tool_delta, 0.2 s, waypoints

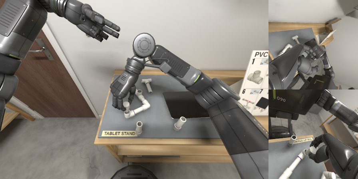R -33 302 216, 1 100 -3, -71 -1 -71, 19, tips 15 29 124, 24 63 125, 6 63 125, -10 43 56, -22 42 51. L -74 55 316, 68 13 -72, -55 -55 -63, 40, tips 15 -19 124, 24 -74 125, 6 -74 126, -10 -40 66, -21 -39 60. Base. Head 0 35. Camera 411, 0 71 71, 100 0 0

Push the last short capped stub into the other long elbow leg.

R502501504498496500485t503519494i498488496m499491496r500500500l501500500 L500500500501499500501t499500500i500499500m500500500r500500500l500500500 B500500500 E499501
